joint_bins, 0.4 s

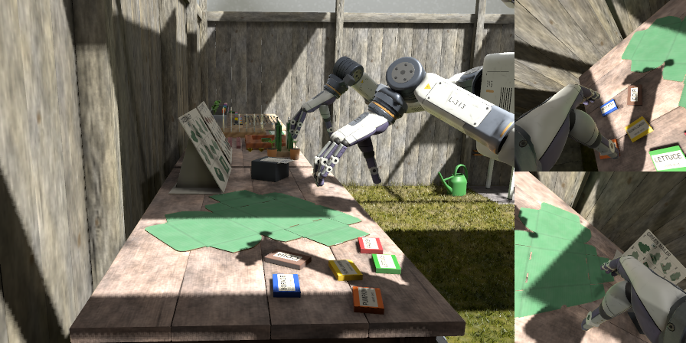R joints 64 59 -49 115 -123 86 -134, 556 -276 228, 0 0 -100, 100 0 0, 96, tips 15 -12 123, 21 106 124, 4 106 125, -13 107 122, -28 104 102. L joints 59 53 -45 113 52 -89 45, 569 259 212, 0 0 -100, -100 0 0, 96, tips 15 12 123, 21 -106 124, 4 -106 125, -13 -107 122, -28 -104 102. Torso joints 660. Base. Camera 791 1191 428, -4 -98 -21, -100 4 0

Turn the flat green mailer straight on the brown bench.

126 130 129 128 129 125 127 255 128 128 128 128 128 128 128 128 128 128 128 128 128 128 128 130 126 127 128 127 125 129 255 128 128 128 128 128 128 128 128 128 128 128 128 128 128 128 128 128 107 136
